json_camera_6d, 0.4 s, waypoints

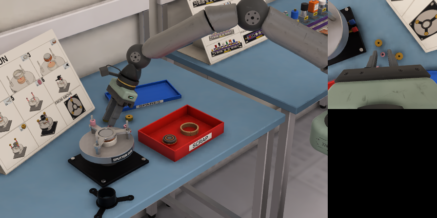R -172 32 1728, -43 87 25, -46 -45 77, 29. Base. Camera 1810, -2 -86 -51
{"arm": {"position": [-0.172, 0.032, 1.728], "rotation": [-0.779, -0.212, -0.590, -0.460, -0.446, 0.768], "gripper": 0.029}, "base": [0.000, 0.000, 0.000]}

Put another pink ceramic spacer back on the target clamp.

{"arm": {"position": [-0.171, 0.053, 1.740], "rotation": [-0.776, -0.209, -0.596, -0.467, -0.444, 0.764], "gripper": 0.029}, "base": [0.000, 0.000, 0.000]}
